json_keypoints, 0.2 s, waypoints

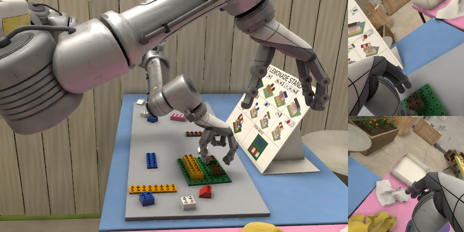R 690 -400 350, 0 0 -100, 100 0 0, 104, tips 9 -10 133, 25 112 135, 7 113 135, -11 113 131. L 661 -62 65, 1 -2 -100, -99 -11 0, 42, tips 14 -21 134, 26 -80 135, 7 -79 135, -11 -43 71. Base. Camera 447 -998 538, 9 94 -34, 100 -8 2
{"right": {"points": [690.0, -400.0, 470.4, 627.9, -399.9, 350.6, 751.6, -399.8, 350.3], "thumb": [8.8, -10.0, 133.1], "index": [24.9, 112.3, 134.9], "middle": [6.5, 112.7, 135.3], "ring": [-11.4, 113.1, 131.3]}, "left": {"points": [660.2, -59.9, 185.2, 629.8, -65.2, 65.1, 691.9, -58.6, 65.4], "thumb": [13.8, -21.1, 133.6], "index": [26.1, -80.0, 135.4], "middle": [7.1, -79.5, 135.0], "ring": [-10.6, -43.4, 70.7]}, "base": [0.0, 0.0, 0.000]}

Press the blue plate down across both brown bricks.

{"right": {"points": [689.9, -400.0, 470.4, 627.7, -399.9, 350.6, 751.4, -399.9, 350.3]}, "left": {"points": [660.0, -60.0, 185.0, 625.8, -65.7, 64.9, 695.4, -58.3, 65.2], "thumb": [11.8, -9.1, 135.6], "index": [22.1, -95.0, 137.4], "middle": [5.1, -61.5, 122.0], "ring": [-10.7, -43.3, 70.8]}}
